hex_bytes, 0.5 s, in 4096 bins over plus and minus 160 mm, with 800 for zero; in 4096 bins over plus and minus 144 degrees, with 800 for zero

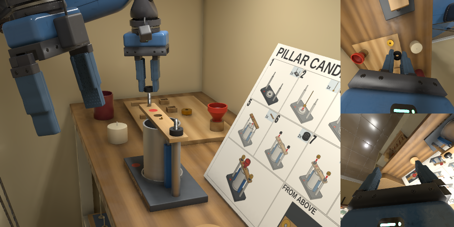R -125 172 523, 24 97 -6, 37 -3 93, 94. L -50 260 971, 4 100 -2, -99 4 14, 21. Base. Camera 1254, 0 32 95, 100 0 0

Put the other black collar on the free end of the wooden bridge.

800800800800800800000CC66C963E7F77FC8D7FFF800800800
